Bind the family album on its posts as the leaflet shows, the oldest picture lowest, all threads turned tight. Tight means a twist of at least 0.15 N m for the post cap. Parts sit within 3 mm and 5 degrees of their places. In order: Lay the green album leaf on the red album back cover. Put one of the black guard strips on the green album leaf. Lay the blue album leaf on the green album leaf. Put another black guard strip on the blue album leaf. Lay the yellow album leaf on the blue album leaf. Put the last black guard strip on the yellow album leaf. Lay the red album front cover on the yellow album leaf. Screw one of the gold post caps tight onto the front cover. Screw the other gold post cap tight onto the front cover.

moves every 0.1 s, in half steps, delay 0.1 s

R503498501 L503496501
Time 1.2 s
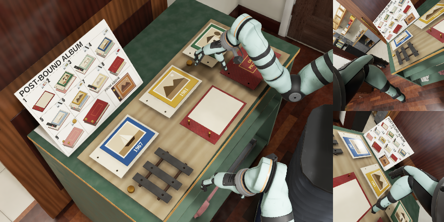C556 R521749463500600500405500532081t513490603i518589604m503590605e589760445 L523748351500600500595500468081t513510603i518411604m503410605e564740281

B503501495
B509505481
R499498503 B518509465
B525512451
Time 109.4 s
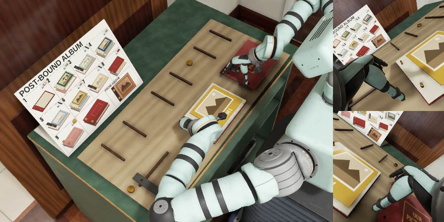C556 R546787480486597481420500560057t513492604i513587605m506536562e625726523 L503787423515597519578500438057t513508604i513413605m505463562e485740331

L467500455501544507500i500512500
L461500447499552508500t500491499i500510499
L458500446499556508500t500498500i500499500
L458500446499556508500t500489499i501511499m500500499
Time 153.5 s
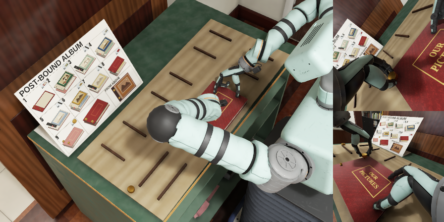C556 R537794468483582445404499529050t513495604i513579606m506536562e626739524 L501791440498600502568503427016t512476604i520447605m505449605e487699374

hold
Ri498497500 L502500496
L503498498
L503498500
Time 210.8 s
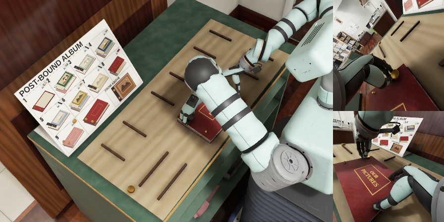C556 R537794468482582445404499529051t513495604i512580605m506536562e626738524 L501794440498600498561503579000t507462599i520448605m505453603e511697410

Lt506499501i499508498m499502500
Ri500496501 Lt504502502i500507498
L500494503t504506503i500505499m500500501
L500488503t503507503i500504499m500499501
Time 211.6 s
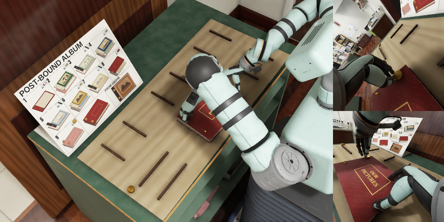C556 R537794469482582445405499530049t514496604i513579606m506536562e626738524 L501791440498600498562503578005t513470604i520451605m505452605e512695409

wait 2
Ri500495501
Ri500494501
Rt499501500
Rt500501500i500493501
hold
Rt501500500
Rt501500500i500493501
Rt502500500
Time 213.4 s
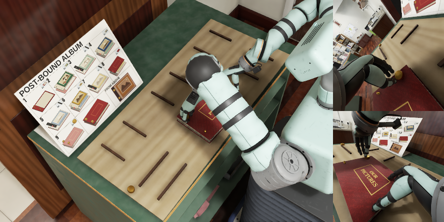C556 R537794469482582446405499530052t513492604i513578607m506536562e626738524 L501790440498600498562503578012t513473604i520449605m505449605e512694409

Lt500513500i500487500m500487500
Ri499496500
hold
hold
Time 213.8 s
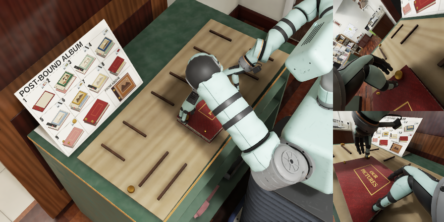C556 R537794469482582445405499530053t513492604i513578606m506536562e626738524 L501790440498600498562503578033t513483605i520438605m505438605e512694409

hold
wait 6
R501500494
R501492494 L499496498
R501482494 L499494498500494500500
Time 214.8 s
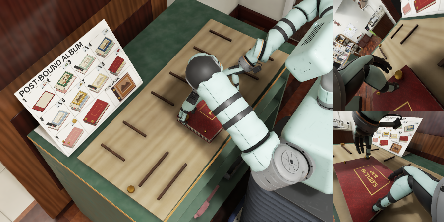C556 R537794469482582445405499530053t513492604i513578606m506536562e626738524 L501790440498600498562503578038t513486604i520435605m505435605e512694409

R501472494i500502500 L500494497500488500500
R501474494i500510499 L502496496500466500500
R502480496i500511498 L502496496500440500500
R500488497i500508498 L500496497500418500500
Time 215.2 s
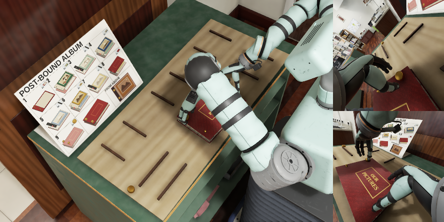C556 R537790468483582445405500530053t513492604i512578606m506536562e626735525 L501789440499600498551503586038t513486604i520435605m505435605e511695409

L498496497500402500500
L499498498500396500500
L500498497500396500500e451542470
L501496494500394500500
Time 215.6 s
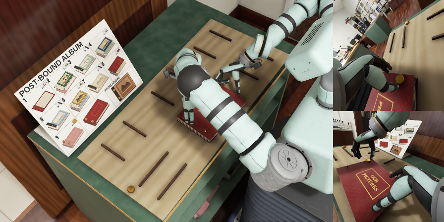C556 R537789468483582445404500530057t513492604i512586605m506536562e626734525 L501789441500600497482503598038t513486604i520435605m505435605e505703407

L501498494502394499500
L499498496503396500500
L499498496500396500500
L501498494502394499500
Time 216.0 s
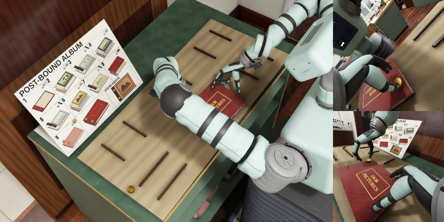C556 R537789468483582445404500530057t513492604i512586604m506536562e626734525 L501789440502600498416502555038t513486604i520435605m505435605e493708396

L502498496503392500500e465488419
L502498496503394500500
L502496496502394499500
L502496496502394499500
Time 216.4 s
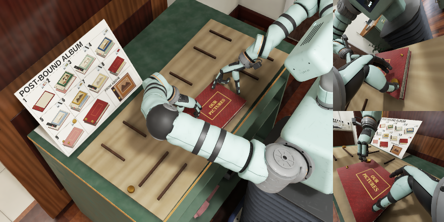C556 R537789468483582445404500530057t513492604i512586604m506536562e626734525 L501789440502600500403502477038t513486604i520435605m505435605e486705378

L502496499503394500500
L503498498501394502500
L504496499501394502500
L504494499501398502500
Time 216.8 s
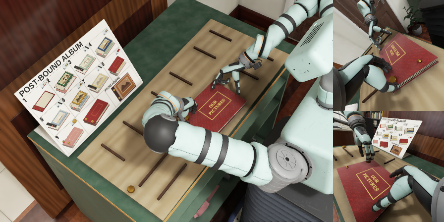C556 R537789468483582445404500530057t513492604i512586604m506536562e626734525 L501789440502600501451502413038t513486604i520435605m505435605e486696367

L503496498501404502500e541452546
L502498496501424504500
L501498494501450504500e515490526
L501496494500474503500
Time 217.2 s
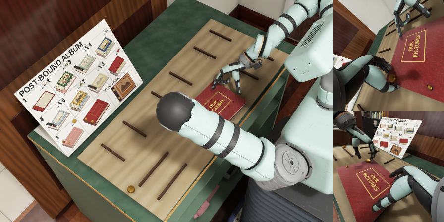C556 R537789468483582445404500530057t513492604i512586604m506536562e626734525 L501789441501600503519502402038t513486604i520435605m505435605e494686375

hold
hold
hold
hold
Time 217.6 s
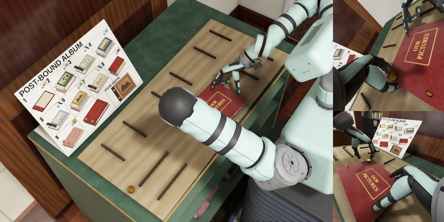C556 R537789468483582445404500530057t513492604i512586604m506536562e626734525 L501789440500600502530502405038t513486604i520435605m505435605e495685377

hold
L502496499
L503496500
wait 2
Le495506496
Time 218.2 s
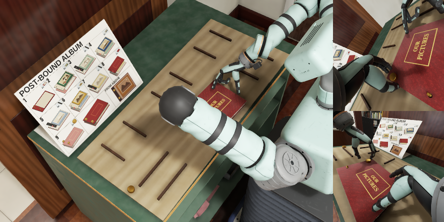C556 R537789468483582445404500530057t513492604i512586604m506536562e626734525 L501789440499600502530502405038t513486604i520435605m505435605e496685377

L503498498e480520480
Le463538463
Le457554455
Le458564452
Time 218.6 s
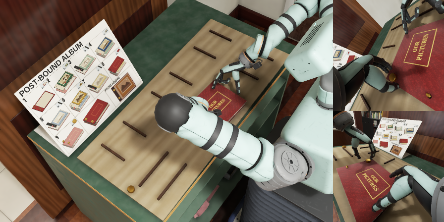C556 R537789468483582445404500530057t513492604i512586604m506536562e626734525 L502789441499600502530502405038t513486604i520435605m505435605e492689373

Le458570446
Le461578447
L502498499e468586452
Le474588457
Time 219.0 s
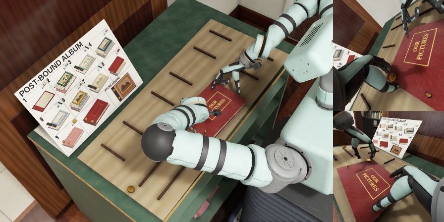C556 R537789468483582445405500530057t513492604i512586604m506536562e626734525 L501789440499600502530502405038t513486604i520435605m505435605e483704361

Le481590462
Le487592467
Le493598468
Le500602474
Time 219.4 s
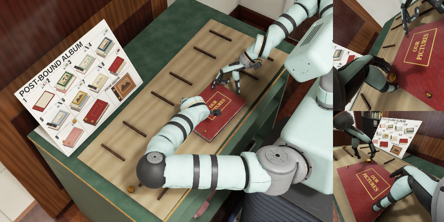C556 R537789468483582445404500530057t513492604i512586604m506536562e626734525 L501789440499600502530502405038t513486604i520435605m505435605e479723353

Le506602482
Le507572489
hold
hold
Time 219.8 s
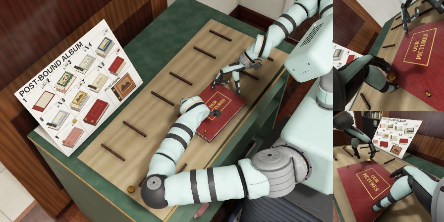C556 R537789468483582445404500530057t513492604i512586604m506536562e626734525 L501789440499600502530502405038t513486604i520435605m505435605e480742348

hold
hold
R502498499 L502498499
R502500499e499500498 Le503502500
Re498496497 L502500499e507498499
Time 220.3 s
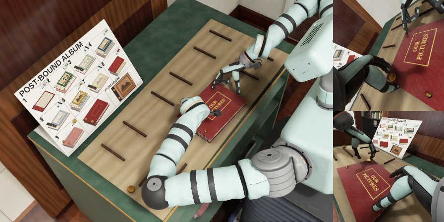C556 R537789468483582445404500530057t513492604i512586604m506536562e626734525 L501789440499600502530502405038t513486604i520435605m505435605e480743348

Re497492492 Le510494497
Re498490491 Le513490497
Re497490490 Le516486498
Re497488487 L502498499e518484497
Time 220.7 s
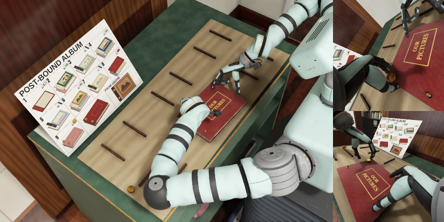C556 R537789468483582445404500530057t513492604i512586604m506536562e626732523 L501789440499600502530502405038t513486604i520435605m505435605e482741348

Re497486487 Le518484497
Re497488490 Le516486498
R502498499e497490490 L502498499e513488497
Re498490491 Le512488499
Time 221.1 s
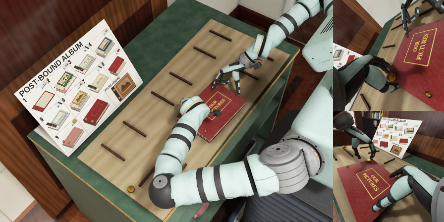C556 R537789468483582445404500529057t513492604i512586604m506536562e626729521 L501789440499600502530502405038t513486604i520435605m505435605e485737347

R500496497 L500496497
Re498496497 Le504494499
hold
hold
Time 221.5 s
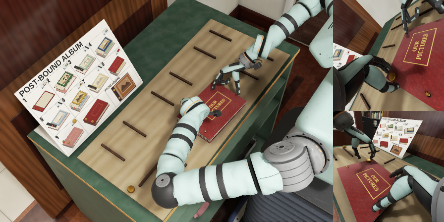C556 R537789468483582445404500530057t513492604i512586604m506536562e626727519 L501789440499600502530502405038t513486604i520435605m505435605e487735346

hold
hold
hold
R502496499 L492494486500494500500
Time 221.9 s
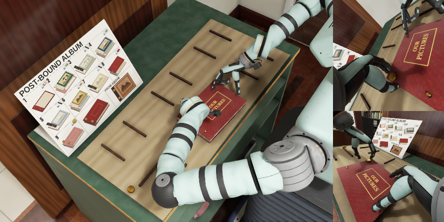C556 R537789468483582445404500530057t513492604i512586604m506536562e626727519 L501789440499600502530502405038t513486604i520435605m505435605e487735346

L479492470500488500500
L464490450500482500500
L449488431500476500500
L440488420500472500500
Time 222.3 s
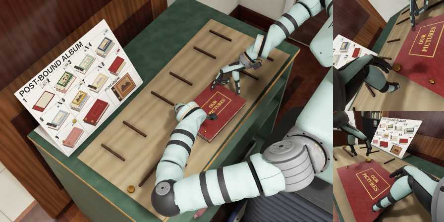C556 R537789468483582445404500530057t513492604i512586604m506536562e626727519 L495788432499600502540502409038t513486604i520435605m505435605e487733340

R502494499 L435490416500472500500
R502490499 L435494416500474500500
R502490499 L435498416500476500500
R503490500 L435500416500476500500
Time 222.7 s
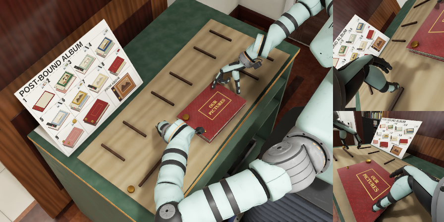C556 R537788468483582445404500530057t513492604i512586604m506536562e627727519 L481787414499600503558503419038t513486604i520435605m505435605e490726323

R503488500 L437502415498478501500
R504488499501502502500 L438500417498478501500
R504488499 L436502418500478500500
R503490500 L441506424500480500500e516468472
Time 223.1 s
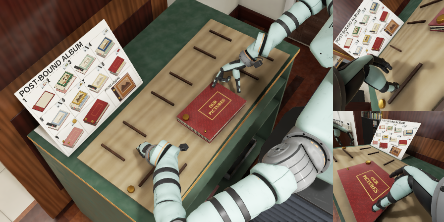C556 R537786468482582446405500530057t513492604i512586604m506536562e627726520 L466788395499600502571502430038t513486604i520435605m505435605e496718310

R500492500 L449510431498484501500
L459516443498488501500
L468520456500492500500
L479516470
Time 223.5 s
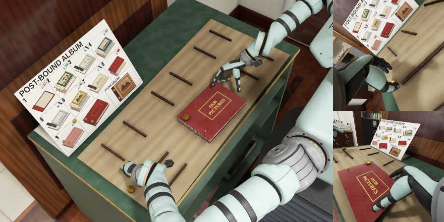C556 R537785468482582446405500530057t513492604i512586604m506536562e627725520 L455791381499600502579502438038t513486604i520435605m505435605e499713305

L489510483498498501500
L497502492
L500498497
hold
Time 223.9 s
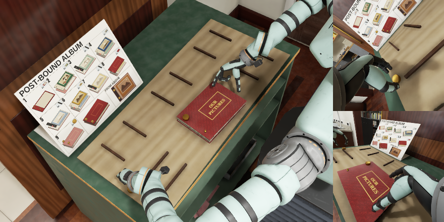C556 R537785468482582446405500530057t513492604i512586604m506536562e627725520 L453794377499600502580502439038t513486604i520435605m505435605e500713304

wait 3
R503496500
R504496502 L504496502
hold
hold
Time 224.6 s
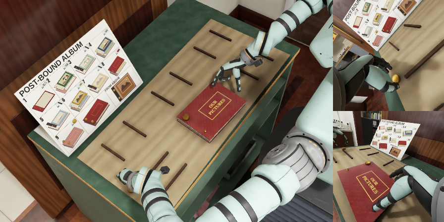C556 R537785468482582446405500530057t513492604i512586604m506536562e628725520 L453794377498600501580502439038t513486604i520435605m505435605e500714304

hold
L497506500501500502500
L493516501
L493522501
L493524501
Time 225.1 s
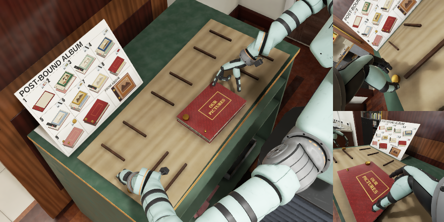C556 R537785468482582446405500530057t513492604i512586604m506536562e628725520 L452796378498600502579503439038t513486604i520435605m505435605e499715305

L497520500
L500514500
R504498499 L502508499
L502504499
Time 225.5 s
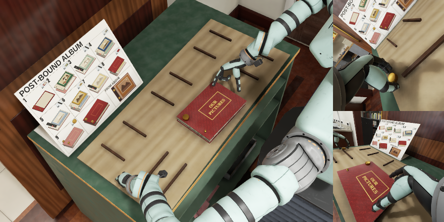C556 R537785468482582446405500530057t513492604i512586604m506536562e628725520 L451801378498600502580503439038t513486604i520435605m505435605e499719306

hold
L502504499
hold
hold
L500500497t501495500i500505500m500505500
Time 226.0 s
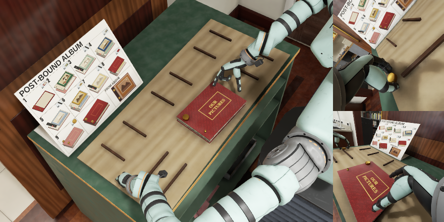C556 R537785468482582446405500530057t513492604i512586604m506536562e628725520 L451801378498600502579503439038t512486604i520435605m505435605e498719306

L501496494
Lt500495500i500505500m500505500
L502496499t500496500i500505500m500505500
Lt500496500i500505500m500505500
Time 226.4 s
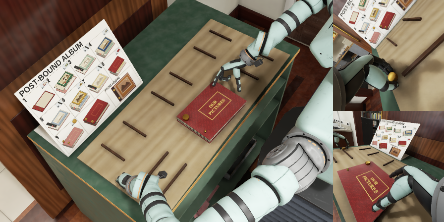C556 R537785468482582446405500530057t513492604i512586604m506536562e628725520 L450801377498600502580503439029t513482604i520440605m505440605e499719306

Li500505500m500505500
Lt500496500i500505500m500506500
Lt500496500i500505500m500506500
Lt500501500i499500500m500506500
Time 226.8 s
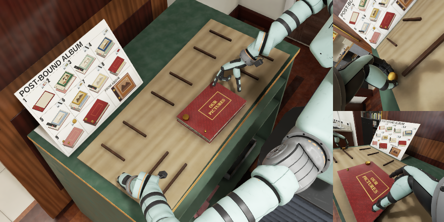C556 R537785468482582446405500530057t513492604i512586604m506536562e628725520 L450801377498600502580503439020t513479605i520446606m505447606e499719306

Lt500496499i499502499m500502499
L503496500t501488497i499505498m500504497
L503494500t501481494i499508497m500505496
L503482500t501486496i499506498m500505497
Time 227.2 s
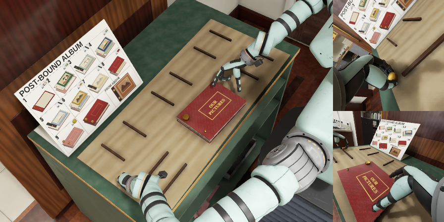C556 R537785468482582446405500530057t513492604i512586604m506536562e628725520 L451801377498600502580503439018t513478604i520447605m505449605e499719306

L504468502t501487497i499507498m500506498
L507454502t501487497i499508498
L512446506
R503498500 L528450516500502500500t501486496
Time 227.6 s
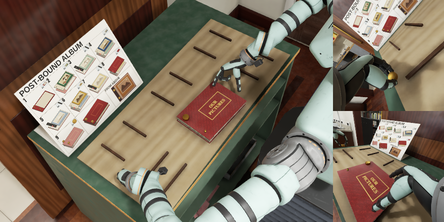C556 R537785468482582446405500530057t513492604i512586604m506536562e628725520 L451793378498600502580503439017t513477604i520447605m505448605e499715305

R503500500 L543458530t501485496i498508498
R502502499 L560472542500504500500t502484495i498509497m500507497
R502504499 L575486551500506500500t502483495m499508497
R503504500 L583492555500506500500t502482494i499510496m499508496
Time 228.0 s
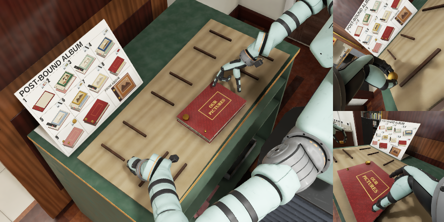C556 R537786468482582446405500530057t513492604i512586604m506536562e628725520 L462786385497600502578503437017t513477604i520447605m506449605e499712304

R503504500 L584494556500506500500i499510497
R502504499 L584496556502506499500e480534533
R502504499 L584496556502508499500
R503504500 L585494558500508500500
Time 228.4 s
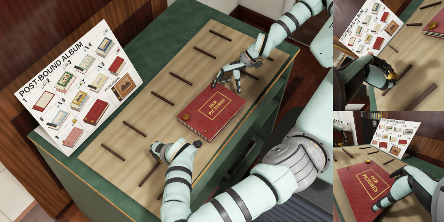C556 R537788468482582446405500530057t513492604i512586604m506536562e628727520 L480786398497600502575504434016t513476604i521447605m505449605e496718309

R503504500 L585494558499506498500
R502504499 L584494556499506498500
R502504499 L584494556500506500500
R502504499 L583494555500506500500
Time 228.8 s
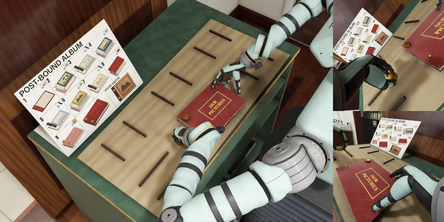C556 R537789468482582446405500530057t513492604i512586604m506536562e628728519 L498785411498600502572503430016t513476604i521447605m505449605e492730322

R502506499 L579494553500506500500e492546587
R502510499 L570496547500506500500
R502514499 L558498539500506500500
R502516499 L544498527i498511496m500507497
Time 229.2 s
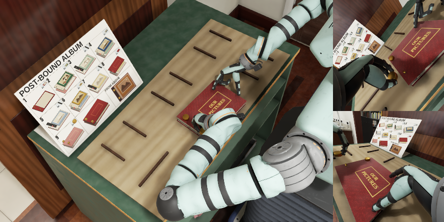C556 R537792469482582446405500530057t513492604i512586604m506536562e628729519 L514785423498600502569503427016t513476604i521447605m505449605e490741340

R502516499 L531498517502502499500
R502510499 L517498509
R500504497 L508498504
hold
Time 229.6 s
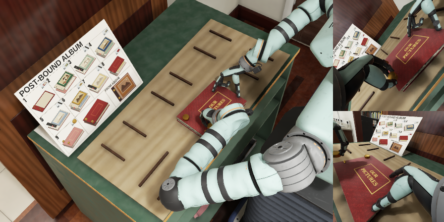C556 R537795469482582446405500530057t514491604i512586604m506536562e628732518 L520785426498600503568503426016t513476604i521447605m505449605e491745348

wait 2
Rt498501500i500501500
L500498497
L499498496
hold
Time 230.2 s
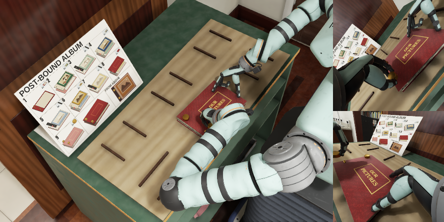C556 R537795469483582446405500530058t514491604i513587604m506536562e627732518 L520785426498600503568503426016t513476604i521447605m505449605e491746348

Rt497502501
hold
Ri501499500
Rt497502500 Lt503482494i497511496e496490505
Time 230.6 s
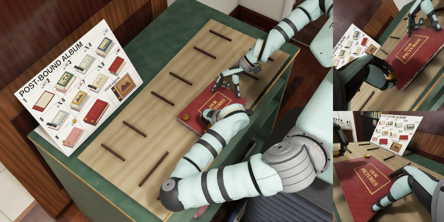C556 R537795469483582446405500530058t514491604i513587604m506536562e627732518 L520785426498600503568503426016t513476604i521447605m505449605e491746348

Le480450520
Le467408536
Ri499501500 Le470392546
Rt496503500 L502496499e479392552
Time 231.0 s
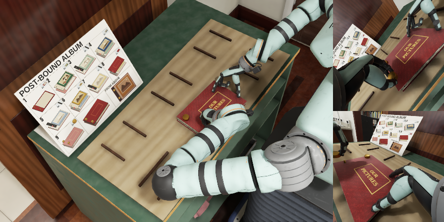C556 R537795469483582446405500530058t513491603i514586604m506536562e627732518 L520785426498600503568504426016t514476604i519447605m505449605e487735352

Le491392557
Ri500499500 Le502392562
Rt496504500 Le513396566
Le525400572
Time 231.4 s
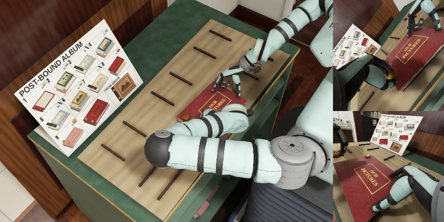C556 R537795469483582446405500530058t513491603i513587605m506536562e627732518 L520785426498600503568504426016t514476604i519447605m505449605e484712364

Rt497504500 Le535398574
Rt497505500 L500496500498500501500e547404580
Le562414583
Rt496505500 Le576418585
